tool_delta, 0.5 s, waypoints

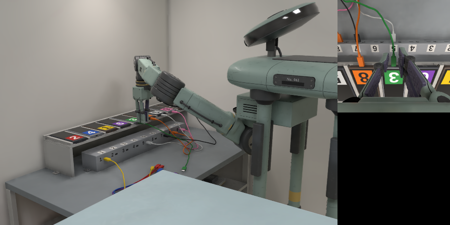R -119 415 1615, -1 100 1, -62 0 -79, 22. Base. Camera 570, 0 23 97, 100 2 0

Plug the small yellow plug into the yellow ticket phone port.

R557542495500501533500 B500500500
